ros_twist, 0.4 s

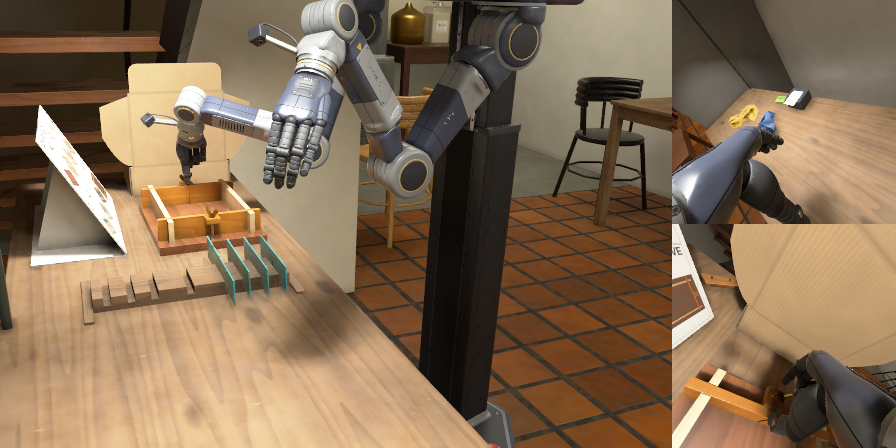R 359 -556 846, 0 0 -100, -39 -92 0, 27, tips 15 18 124, 15 76 126, 7 44 74, -10 39 64, -21 39 59. L 553 197 1071, 9 -12 -99, -74 -67 2, 96, tips 15 12 123, 21 -106 124, 4 -106 125, -13 -107 122, -28 -104 102. Base. Camera 1083 1003 1328, -58 -74 -34, -79 61 3

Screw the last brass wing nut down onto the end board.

right_twist: {linear: {x: -0.008, y: 0.045, z: 0.023}, angular: {x: 0.00, y: 0.00, z: 0.00}}
right_gripper: {position: 0.027}
right_thumb: {thumb_x: 0.000, thumb_y: 0.000, thumb_z: 0.000}
right_index: {index_x: 0.000, index_y: 0.000, index_z: 0.000}
right_middle: {middle_x: 0.000, middle_y: 0.000, middle_z: 0.000}
right_ring: {ring_x: 0.000, ring_y: 0.002, ring_z: 0.004}
right_little: {little_x: -0.001, little_y: 0.000, little_z: 0.003}
left_twist: {linear: {x: 0.000, y: 0.000, z: 0.000}, angular: {x: 0.00, y: 0.00, z: 0.00}}
left_gripper: {position: 0.096}
left_thumb: {thumb_x: 0.000, thumb_y: 0.000, thumb_z: 0.000}
left_index: {index_x: 0.000, index_y: 0.000, index_z: 0.000}
left_middle: {middle_x: 0.000, middle_y: 0.000, middle_z: 0.000}
left_ring: {ring_x: 0.000, ring_y: 0.000, ring_z: 0.000}
left_little: {little_x: 0.000, little_y: 0.000, little_z: 0.000}
cmd_vel: {linear: {x: 0.000, y: 0.000}, angular: {z: 0.000}}
